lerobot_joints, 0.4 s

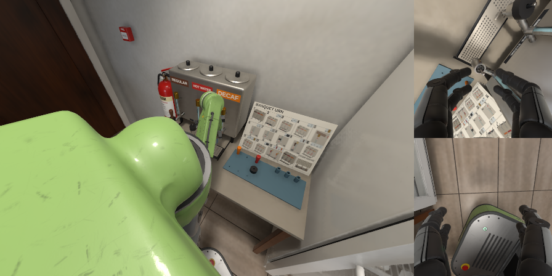R joints 0 -33 46 29 154 50 -31, 224 -234 436, -3 -15 -99, -89 -45 9, 126, tips 18 -74 147, 18 74 147, -18 74 147, -18 -74 147. L joints 46 -19 85 59 50 -130 -117, 419 536 954, 29 24 -93, 42 84 35, 42, tips 19 29 146, 18 -29 147, -18 -29 147, -18 29 147. Torso joints 649. Base. Head 58 46. Camera 73 69 1498, 37 59 -72, 85 -53 0
{"right_j1.pos": -0.2, "right_j2.pos": -33.5, "right_j3.pos": 45.7, "right_j4.pos": 28.6, "right_j5.pos": 154.2, "right_j6.pos": 50.3, "right_j7.pos": -30.8, "right_grip.pos": 100, "right_thumb_x.pos": 18.4, "right_thumb_y.pos": -73.9, "right_thumb_z.pos": 146.6, "right_index_x.pos": 18.4, "right_index_y.pos": 73.8, "right_index_z.pos": 146.7, "right_middle_x.pos": -18.4, "right_middle_y.pos": 73.8, "right_middle_z.pos": 146.7, "right_ring_x.pos": -18.4, "right_ring_y.pos": -73.7, "right_ring_z.pos": 146.7, "left_j1.pos": 46.4, "left_j2.pos": -18.7, "left_j3.pos": 84.6, "left_j4.pos": 59.4, "left_j5.pos": 49.5, "left_j6.pos": -129.8, "left_j7.pos": -116.6, "left_grip.pos": 34, "left_thumb_x.pos": 18.5, "left_thumb_y.pos": 29.4, "left_thumb_z.pos": 146.4, "left_index_x.pos": 18.4, "left_index_y.pos": -29.1, "left_index_z.pos": 146.8, "left_middle_x.pos": -18.4, "left_middle_y.pos": -29.4, "left_middle_z.pos": 146.9, "left_ring_x.pos": -18.4, "left_ring_y.pos": 28.9, "left_ring_z.pos": 146.9, "t1.pos": 649.4, "forward.pos": 0.0, "left.pos": 0.0, "turn_left.pos": 0.0, "pan.pos": 58.3, "tilt.pos": 45.7}

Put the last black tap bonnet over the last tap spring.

{"right_j1.pos": -0.1, "right_j2.pos": -33.5, "right_j3.pos": 45.7, "right_j4.pos": 28.7, "right_j5.pos": 154.3, "right_j6.pos": 50.3, "right_j7.pos": -30.9, "right_grip.pos": 100, "right_thumb_x.pos": 18.4, "right_thumb_y.pos": -73.8, "right_thumb_z.pos": 146.7, "right_index_x.pos": 18.4, "right_index_y.pos": 73.6, "right_index_z.pos": 146.7, "right_middle_x.pos": -18.4, "right_middle_y.pos": 73.6, "right_middle_z.pos": 146.7, "right_ring_x.pos": -18.4, "right_ring_y.pos": -73.6, "right_ring_z.pos": 146.7, "left_j1.pos": 33.8, "left_j2.pos": -24.1, "left_j3.pos": 87.6, "left_j4.pos": 58.4, "left_j5.pos": 41.9, "left_j6.pos": -126.4, "left_j7.pos": -90.6, "left_grip.pos": 33, "left_thumb_x.pos": 18.6, "left_thumb_y.pos": 29.0, "left_thumb_z.pos": 147.2, "left_index_x.pos": 18.4, "left_index_y.pos": -29.1, "left_index_z.pos": 147.0, "left_middle_x.pos": -18.4, "left_middle_y.pos": -29.3, "left_middle_z.pos": 147.0, "left_ring_x.pos": -18.4, "left_ring_y.pos": 28.5, "left_ring_z.pos": 147.0, "t1.pos": 649.4, "forward.pos": 0.0, "left.pos": 0.0, "turn_left.pos": 0.0, "pan.pos": 58.3, "tilt.pos": 45.7}
